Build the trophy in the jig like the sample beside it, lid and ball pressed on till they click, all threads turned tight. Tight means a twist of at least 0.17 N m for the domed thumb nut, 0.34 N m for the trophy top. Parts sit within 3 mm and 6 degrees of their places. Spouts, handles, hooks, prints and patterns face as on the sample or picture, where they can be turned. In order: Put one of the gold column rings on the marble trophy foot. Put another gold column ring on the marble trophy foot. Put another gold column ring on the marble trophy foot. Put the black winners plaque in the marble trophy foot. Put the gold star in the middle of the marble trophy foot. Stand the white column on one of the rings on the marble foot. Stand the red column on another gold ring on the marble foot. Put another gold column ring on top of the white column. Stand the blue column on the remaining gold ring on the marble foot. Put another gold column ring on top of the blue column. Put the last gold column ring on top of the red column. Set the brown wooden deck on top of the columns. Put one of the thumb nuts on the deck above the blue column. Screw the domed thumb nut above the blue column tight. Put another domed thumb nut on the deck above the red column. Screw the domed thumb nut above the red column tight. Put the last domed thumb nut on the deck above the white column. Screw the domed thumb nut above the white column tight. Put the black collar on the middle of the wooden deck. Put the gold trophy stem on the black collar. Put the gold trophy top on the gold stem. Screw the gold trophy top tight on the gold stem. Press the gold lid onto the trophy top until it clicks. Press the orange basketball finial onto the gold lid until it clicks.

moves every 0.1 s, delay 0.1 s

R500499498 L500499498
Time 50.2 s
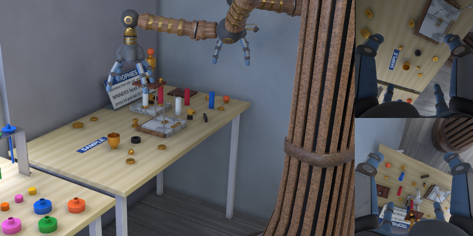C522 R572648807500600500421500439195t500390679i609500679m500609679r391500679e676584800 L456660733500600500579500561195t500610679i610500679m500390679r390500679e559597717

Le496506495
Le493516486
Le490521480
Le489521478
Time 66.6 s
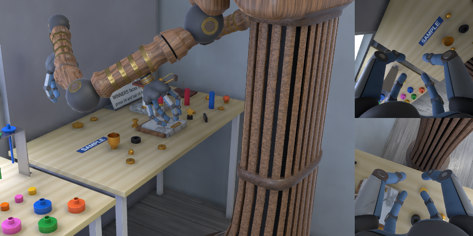C522 R498695711555583491430540441064t500458679i542500679m500542679r459500679e532615784 L393660688500600500563500578069t500545679i544500679m500456679r456500679e432628600

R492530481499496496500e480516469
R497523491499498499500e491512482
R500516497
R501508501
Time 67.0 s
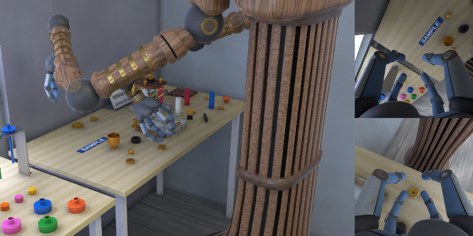C522 R495707704562578492436544437064t500458679i542500679m500542679r459500679e527620775 L393660688500600500563500578069t500545679i544500679m500456679r456500679e432628600

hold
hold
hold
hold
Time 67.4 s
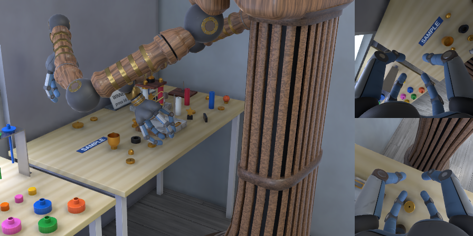C522 R495708704561579492436543437064t500458679i542500679m500542679r459500679e527621776 L393660688500600500563500578069t500545679i544500679m500456679r456500679e432628600

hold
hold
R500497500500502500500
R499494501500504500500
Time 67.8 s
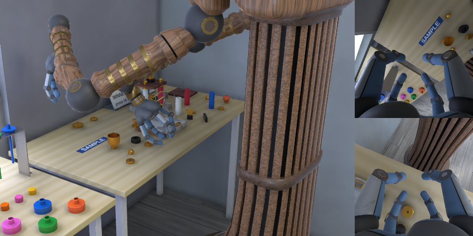C522 R495708704561579491435543438064t500458679i542500679m500542679r459500679e527621776 L393660688500600500563500578069t500545679i544500679m500456679r456500679e432628600

R496493502500508500500
R492494503500512500500
R488495505500516500500
R486495506500520500500
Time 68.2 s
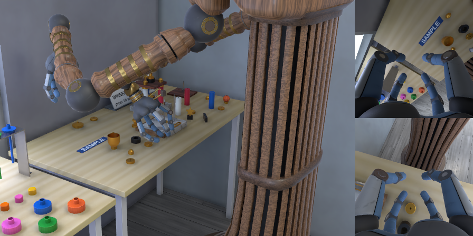C522 R491705705558579481425543450064t500458679i542500679m500542679r459500679e530621779 L393660688500600500563500578069t500545679i544500679m500456679r456500679e432628600

R485494507500523500500e513502512
R484494507500524500500e514502513
R486496506500521500500e514504510
R489500504500517501500e512506507
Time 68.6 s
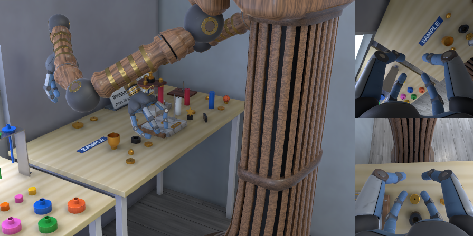C522 R483703707549579463413544478064t500458679i542500679m500542679r459500679e536623784 L393660689500600500563500578069t500545679i544500679m500456679r456500679e432628600

R492503503500512501500
R496507502500508500500
R499510501500504500500
R501510500
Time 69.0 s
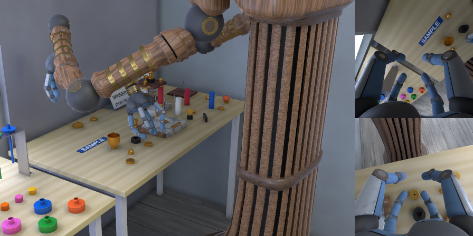C522 R480706708544579457411544490064t500458679i542500679m500542679r459500679e539625785 L393660688500600500563500578069t500545679i544500679m500456679r456500679e432628600

R501506500
hold
hold
R502499500
hold
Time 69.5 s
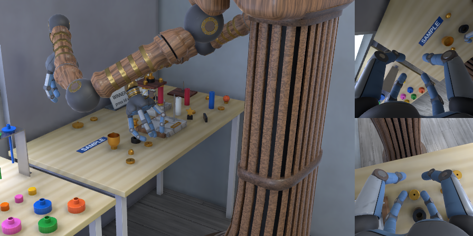C522 R480708708544579457411544489064t500458679i542500679m500542679r459500679e540626785 L393660688500600500563500578069t500545679i544500679m500456679r456500679e432628600

hold
hold
R499503502
R497507503
R497512503
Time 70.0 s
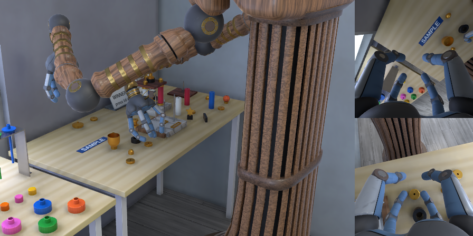C522 R479709708544579457411544489064t500458679i542500679m500542679r459500679e539626784 L393660688500600500563500578069t500545679i544500679m500456679r456500679e432628600

R498515502
R500513501
R501509500500501501500
R501504501
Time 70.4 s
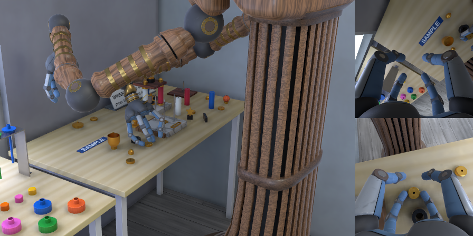C522 R478715709544579456411544490064t500458679i542500679m500542679r459500679e539629782 L393660688500600500563500578069t500545679i544500679m500456679r456500679e432628600

hold
hold
hold
R501500500
R501501500
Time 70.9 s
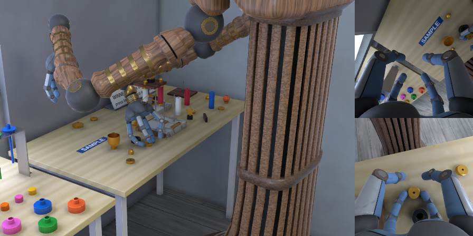C522 R478716709543579456410543490064t500458679i542500679m500542679r459500679e539629782 L393660688500600500563500578069t500545679i544500679m500456679r456500679e432628600

Re496497498
hold
hold
Rr499500500
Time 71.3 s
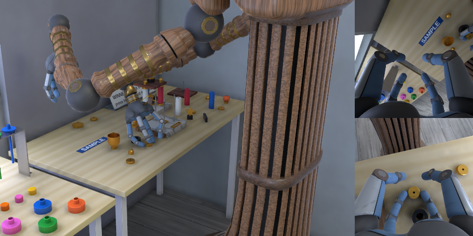C522 R478716709543579456410543490063t500458679i542500679m500541679r459500679e539628782 L393660688500600500563500578069t500545679i544500679m500456679r456500679e432628600

hold
R502499500
hold
Rm499502501
R501499500m499502500
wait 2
Rm500492501r507500501
Rm500493501r507500500
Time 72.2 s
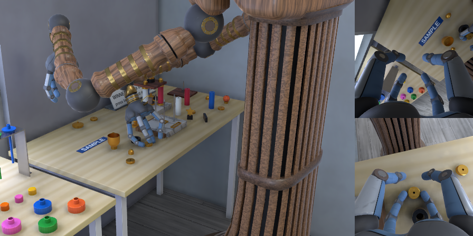C522 R479716709543579456410543490064t500458679i542500679m500542679r458500679e539628782 L393660688500600500563500578069t500545679i544500679m500456679r456500679e432628600

Rm500493501
Rm500492499r505501499
Rm499491498r506502499
Rm498491496r508503498
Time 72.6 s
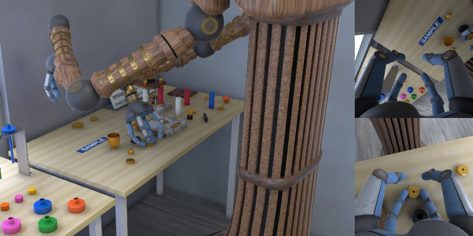C522 R478716709543579456410543490057t500458679i542500679m502535680r463499679e539628782 L393660688500600500563500578069t500545679i544500679m500456679r456500679e432628600

Rm495494496r509505497
Rm493498497r510506496
Rm490500498r510507496
hold
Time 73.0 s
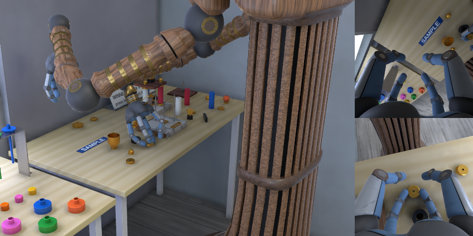C522 R478716709543579456410543490057t500458679i542500679m502535679r465499679e539628782 L393660688500600500563500578069t500545679i544500679m500456679r456500679e432628600

hold
R501492500
R501484500
R501471500
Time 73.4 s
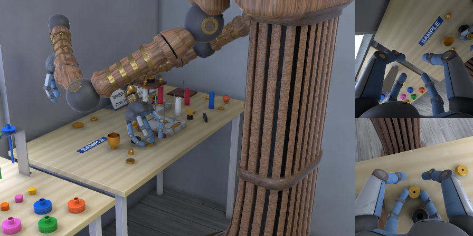C522 R478715709543579456410543490062t500458679i542500679m498540679r467499679e539628782 L393660688500600500563500578069t500545679i544500679m500456679r456500679e432628600

R502458500e498483511
R502450500e497478513
R502447501e498478512
R504447505499502499500e503480514
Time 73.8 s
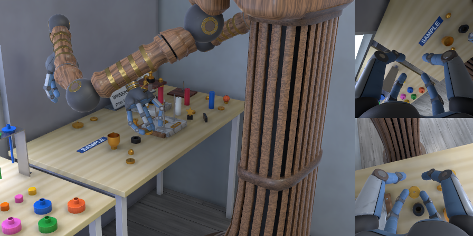C522 R478695709542579457410543490062t500458679i542500679m498540679r467499678e539619789 L393660688500600500563500578069t500545679i544500679m500456679r456500679e432628600

R507451512499505499500e512482519
R513462523499511499500e526488525
R517472533499516499500e541494529
R522481542499520500500e554500530
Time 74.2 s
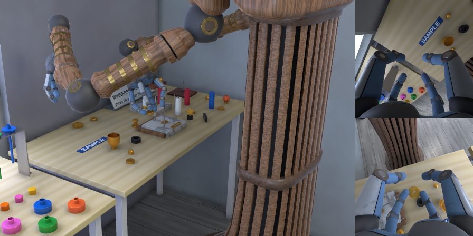C522 R482677716537579452410543501062t500458679i542500679m498540679r468499678e551613800 L393660688500600500563500578069t500545679i544500679m500456679r456500679e432628600

R524486547499523500500e563502529
R526489549499524499500e567502525
R525489549500524499500e567501519
R525489548500524499500e566501513
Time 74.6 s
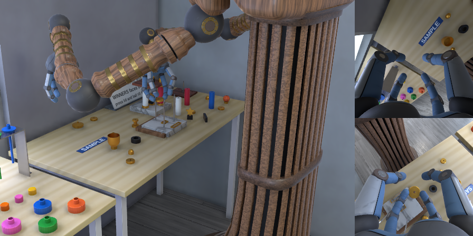C522 R490671733521579442414543528062t500458679i542500679m498540679r468499678e573613810 L393660689500600500563500578069t500545679i544500679m500456679r456500679e432628600

R524489546500523500500e564501508
R522491541500521500500e556499504
R519495535499518500500e545499501
R514502526499513500500e532503498
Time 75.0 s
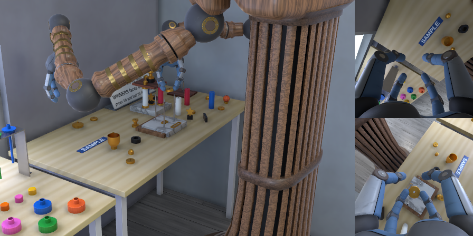C522 R500666755497579439431543558062t500458679i542500679m498540679r468499678e607613814 L394659689500600500563500578069t500545679i544500679m500456679r456500679e432628600

R509509518500508499500
R505513509501504499500
R502513502
R501508499
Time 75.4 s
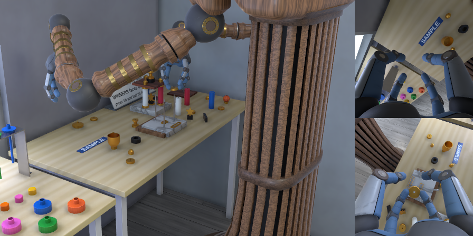C522 R503671762491579439438544566062t500458679i542500679m498540679r468499678e614616813 L393660689500600500563500578069t500545679i544500679m500456679r456500679e432628600

R501502499500500500500
hold
hold
hold
